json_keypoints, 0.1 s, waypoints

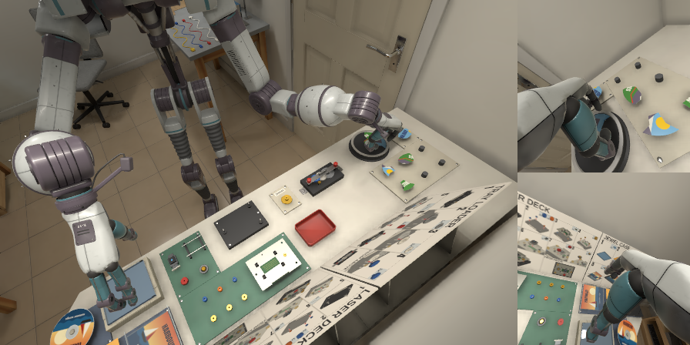R 798 -92 292, 0 0 -100, 100 0 0, 119, tips 21 -14 152, 30 130 154, 6 130 155. L 450 720 43, -1 2 -100, 28 -96 -2, 28, tips 24 -25 133, 25 -92 135, 8 -54 93. Base. Camera 1064 196 849, -61 5 -79, 21 97 -11
{"right": {"points": [798.5, -92.2, 411.9, 728.9, -92.2, 291.9, 867.9, -92.2, 291.8], "thumb": [21.3, -13.5, 151.9], "index": [29.9, 129.6, 153.6], "middle": [5.7, 130.2, 154.5]}, "left": {"points": [451.8, 718.0, 162.7, 457.1, 696.8, 42.3, 443.8, 742.9, 43.2], "thumb": [24.5, -24.6, 132.9], "index": [24.8, -92.0, 135.1], "middle": [8.3, -53.9, 92.8]}, "base": [0.0, 0.0, 0.000]}

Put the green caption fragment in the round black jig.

{"right": {"points": [798.2, -91.9, 412.3, 728.7, -91.9, 292.3, 867.7, -91.9, 292.3]}, "left": {"points": [514.0, 719.2, 162.7, 508.7, 698.6, 42.2, 520.9, 745.1, 43.3], "thumb": [24.5, -24.7, 132.9], "index": [24.8, -92.1, 135.1], "middle": [8.4, -54.0, 91.5]}, "base": [0.2, -0.2, -0.001]}
